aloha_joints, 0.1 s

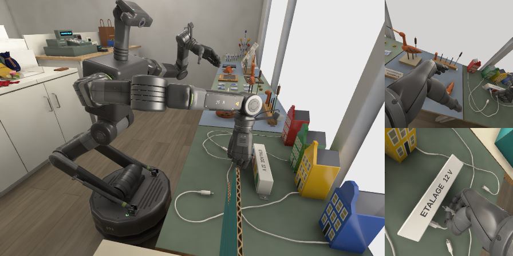R joints 116 26 -115 61 99 -86 122, 656 -226 18, -2 42 -91, 0 -91 -42, 0, tips 18 37 105, 19 57 107, 6 45 62, -10 42 56, -22 42 51. L joints 65 66 -2 135 78 -88 101, 453 241 284, 36 -72 -59, -88 -48 5, 96, tips 15 12 123, 21 -106 124, 4 -106 125, -13 -107 122, -28 -104 102. Torso joints 134. Base. Camera 603 -802 456, -20 86 -48, 97 23 1
[1.128, 1.149, -0.028, 2.349, 1.368, -1.542, 1.756, 1.00, 0.015, 0.012, 0.123, 0.021, -0.106, 0.124, 0.004, -0.106, 0.125, -0.013, -0.107, 0.122, -0.028, -0.104, 0.102, 2.027, 0.452, -2.004, 1.066, 1.730, -1.499, 2.121, 0.00, 0.018, 0.037, 0.105, 0.019, 0.057, 0.107, 0.006, 0.045, 0.062, -0.010, 0.042, 0.056, -0.022, 0.042, 0.051, 0.134, 0.000, 0.000, 0.000]

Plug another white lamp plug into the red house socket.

[1.127, 1.149, -0.029, 2.348, 1.367, -1.541, 1.756, 1.00, 0.015, 0.012, 0.123, 0.021, -0.106, 0.124, 0.004, -0.106, 0.125, -0.013, -0.107, 0.122, -0.028, -0.104, 0.102, 2.027, 0.453, -2.004, 1.068, 1.728, -1.498, 2.125, 0.00, 0.022, 0.059, 0.089, 0.025, 0.033, 0.089, 0.006, 0.045, 0.062, -0.010, 0.043, 0.056, -0.022, 0.042, 0.051, 0.134, 0.000, 0.000, 0.000]
